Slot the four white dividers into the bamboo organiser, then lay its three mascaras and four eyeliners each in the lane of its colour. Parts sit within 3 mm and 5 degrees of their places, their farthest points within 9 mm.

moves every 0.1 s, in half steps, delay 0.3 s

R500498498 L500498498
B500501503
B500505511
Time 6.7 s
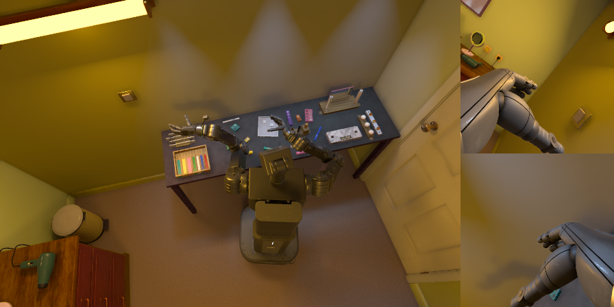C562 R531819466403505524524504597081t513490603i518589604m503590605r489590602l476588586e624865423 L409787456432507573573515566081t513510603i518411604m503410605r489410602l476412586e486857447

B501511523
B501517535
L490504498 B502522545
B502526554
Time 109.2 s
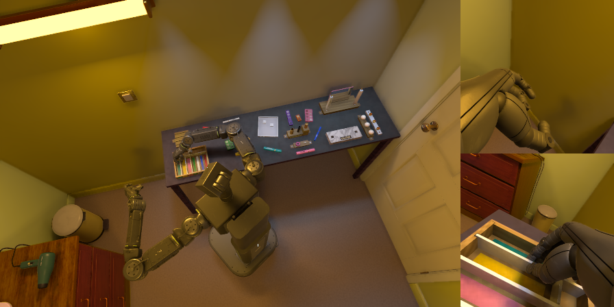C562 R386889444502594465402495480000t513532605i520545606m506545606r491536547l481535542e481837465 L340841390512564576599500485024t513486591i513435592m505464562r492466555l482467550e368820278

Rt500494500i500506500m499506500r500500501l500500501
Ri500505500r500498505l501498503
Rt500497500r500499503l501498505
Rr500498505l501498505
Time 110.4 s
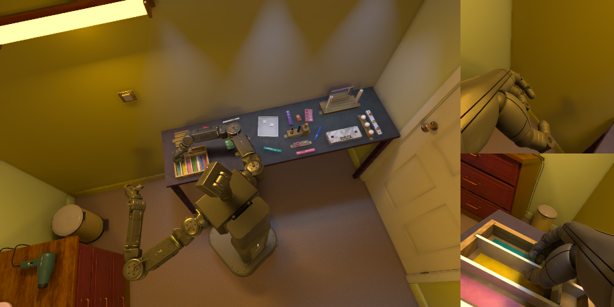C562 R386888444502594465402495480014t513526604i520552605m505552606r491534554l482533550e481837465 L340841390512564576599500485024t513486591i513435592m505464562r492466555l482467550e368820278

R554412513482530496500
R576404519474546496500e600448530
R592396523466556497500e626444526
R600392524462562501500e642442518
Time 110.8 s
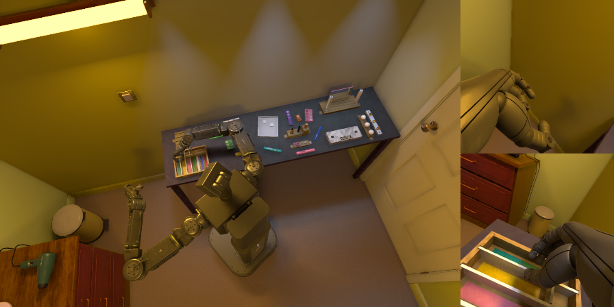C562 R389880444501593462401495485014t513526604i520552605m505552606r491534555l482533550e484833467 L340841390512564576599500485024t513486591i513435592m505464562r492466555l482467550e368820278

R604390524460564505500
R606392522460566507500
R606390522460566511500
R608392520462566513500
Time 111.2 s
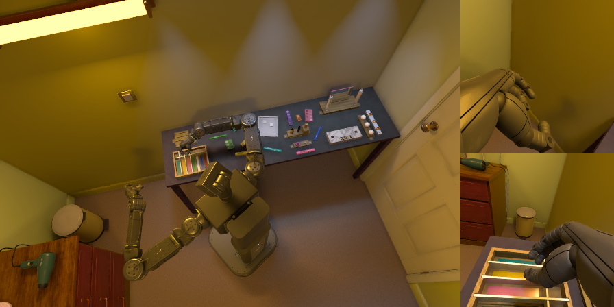C562 R402863448487585448402496517014t513526604i520552605m505552606r491533556l482533550e502824472 L340841390512564576599500485024t513486591i513435592m505464562r492466555l482467550e368820278

R604394520464562517500
R598400518468558517500
R582416513476548518500
R560440509484534512500
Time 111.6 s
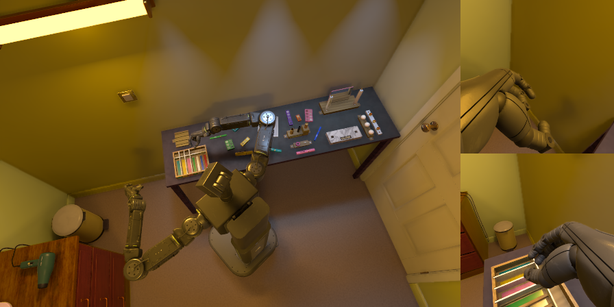C562 R418845451461571441415498553014t513526604i520552605m505552606r491533556l482533550e528818469 L340841390512564576599500485024t513486591i513435592m505464562r492466555l482467550e368821278

R536464505490520508500
hold
hold
hold
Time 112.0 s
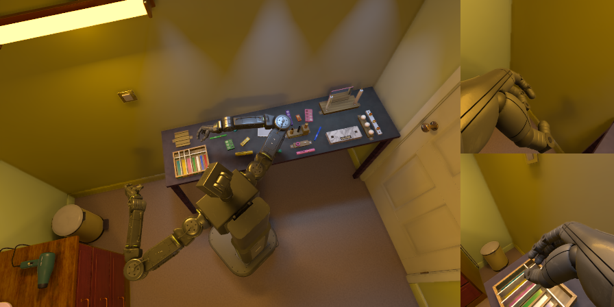C562 R430831454441559445432499573014t513526604i520552605m505552606r491533556l482533550e546817462 L341841390512564576599500485024t513486591i513435592m505464562r492466555l482467550e368821279

R502498498
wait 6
Li500499501
Lt501503505i499495507
Lt501511511i499486512
Lt500520512i499482511
Lt501520508i501482505
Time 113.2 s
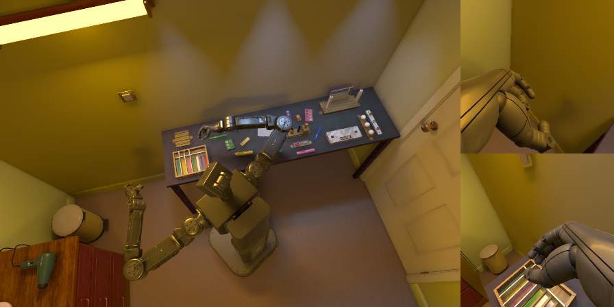C562 R431830454439558446434500575014t513526604i520552605m505552606r491533556l482533550e548817460 L340841390512564576599500485024t513486591i513435592m505464562r492466555l482467550e368821279

Lt500515502i501490501
Lt499507499
Li500499500
hold
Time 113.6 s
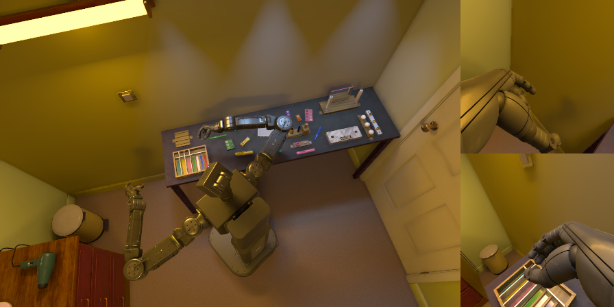C562 R431830454439558446434500575014t513526604i520552605m505552606r491533556l482533550e548817460 L340841390512564576599500485051t514504604i512415604m505464562r492466555l482467550e368821279

B500500498
B500499491
B500498480
B500497468
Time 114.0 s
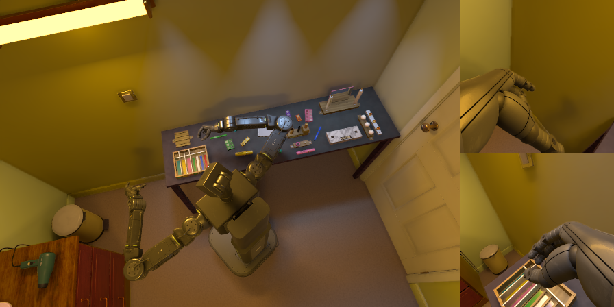C562 R431830454439558446434500575014t513526604i520552605m505552606r491533556l482533550e549817460 L340841390512564576599500485060t513510603i513411604m505464562r492466555l482467550e368821279

B499496457
B499495448
B499494440
B499494433
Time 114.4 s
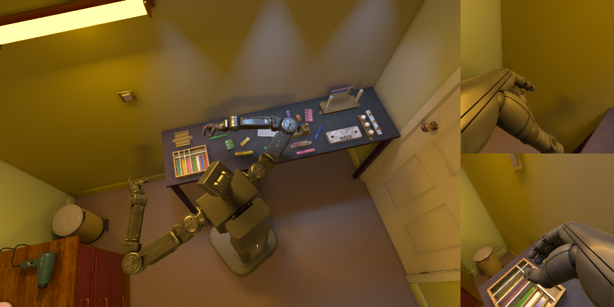C562 R440830458435558450439500579014t513526604i520552605m505552606r491533556l482533550e555817457 L344841401517564575598500478061t513511603i513411604m505464562r492466555l482467550e365821285

B499494427
B499493423
B499492421
B499492421
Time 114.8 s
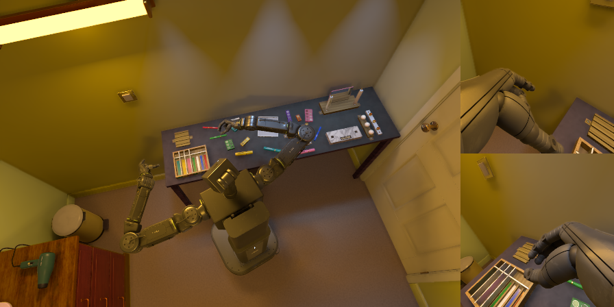C562 R467830466426558465458500591014t513526604i520552605m505552606r491533556l482533550e581817438 L362841430533564569591500458061t513511603i513411604m505464562r492466555l482467550e356821315

B499493423
B499494426
R498498496 B499494431
B499494438
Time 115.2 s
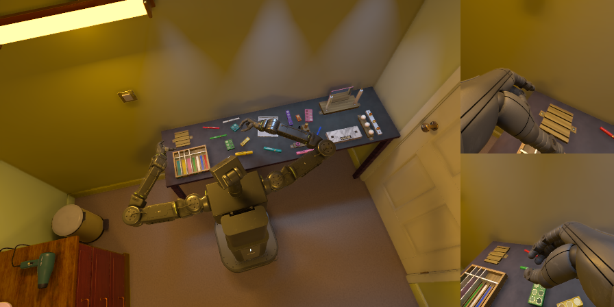C562 R495830467420558482477500597014t513526604i520552605m505552606r491533556l482533550e598817420 L384841454546564561580500440061t513511603i513411604m505464562r492466555l482467550e355821339

B499495445
B499496454
B500496464
B500497476
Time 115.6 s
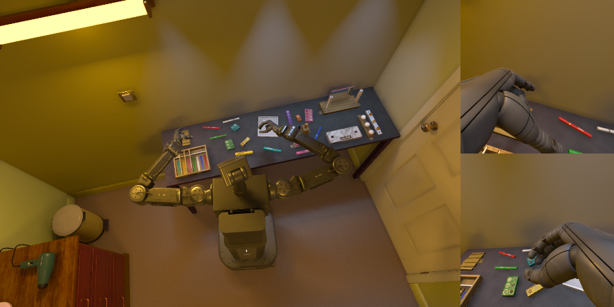C562 R520830463418558498497500600014t513526604i520552605m505552606r491533556l482533550e613817395 L410841472558564551566500425061t513511603i513411604m505464562r492466555l482467550e358821367

B500499487
hold
hold
hold
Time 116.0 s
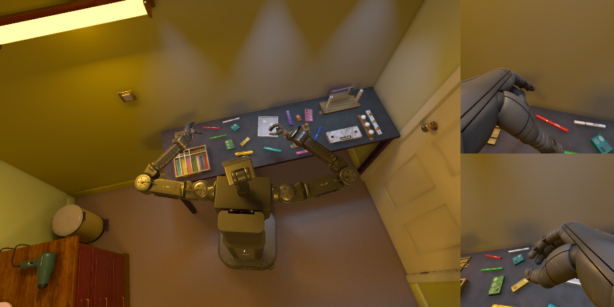C562 R533830459418558506507500600014t513526604i520552605m505552606r491533556l482533550e619817381 L423841479562564545559500419061t513511603i513411604m505464562r492466555l482467550e363821381

hold
hold
L500504502500502500500t500489501i500505501
L500514510500506500500t500484501i500511501
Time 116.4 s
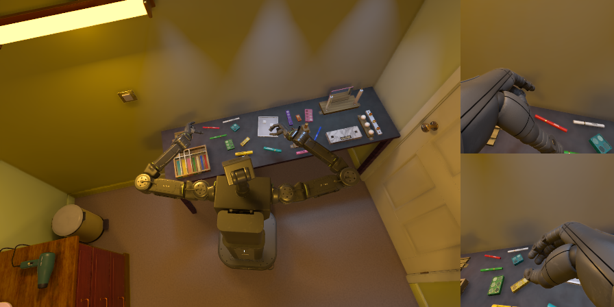C562 R532830459419558506507500600014t513526604i520552605m505552606r491533556l482533550e619817380 L423841480562564545559500419061t513511603i513411604m505464562r492466555l482467550e363821382

L500536528500516502500t500484501i500512501
L499560546498526502500t500487500i500513500
L499582564498540504500t500487500i500513500
L497596574498548504500t500487500i500513500
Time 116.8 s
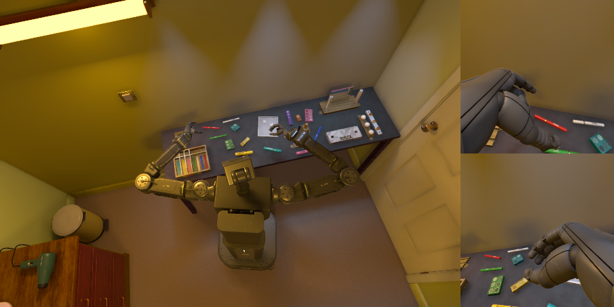C562 R533830459419558506507500600014t513526604i520552605m505552606r491533556l482533550e619817380 L423842481563564544557500418045t513499604i513419605m505464562r492466555l482467550e363821382

L497604580500552506500t500489500i500513500
L495604584500552506500t501500500i500502500
L495602586502550506500t500503500i500501500
L495602588502550506500t500499500i500504500
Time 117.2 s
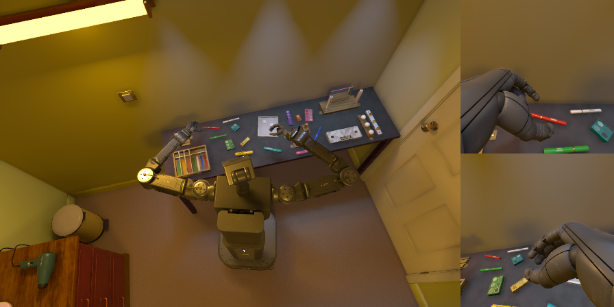C562 R533830459419558506507500600014t513526604i520552605m505552606r491533556l482533550e619817380 L424858492571567524533498406020t513483604i513436605m505464562r492466555l482467550e365822393

L499600582504548504500i500505500
L501596572504544502500t500495500
L503576552504532500500i500502500
L504552530504520500500t500493499i500507499m500500499r500500499l500500499
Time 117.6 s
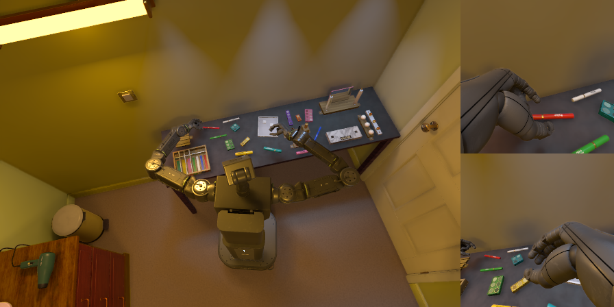C562 R533830459419558506507500600014t513526604i520552605m505552606r491533556l482533550e619817380 L423873504572569505508498400019t513483604i513439605m505464562r492466555l482467550e371826406

L504526514t499500500i500501500m500500501r500499500l501500500
Lt500496499i500505499m499500500r500500499
Lt500502500i500497500m500500501r500500501l500500501
L502500498500500500500
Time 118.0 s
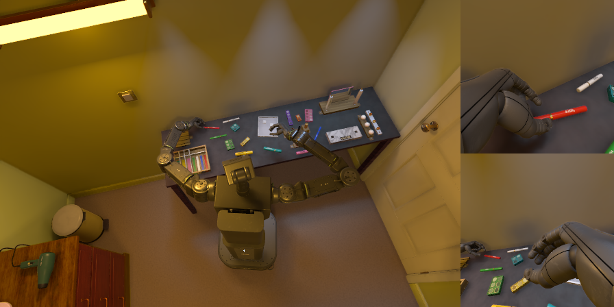C562 R533830459419558506507500600014t513526604i520552605m505552606r491533556l482533550e619817380 L423886512571570493490500400010t513477604i513445605m505464562r492466555l482467549e383838420

hold
L500498498
hold
L498498500
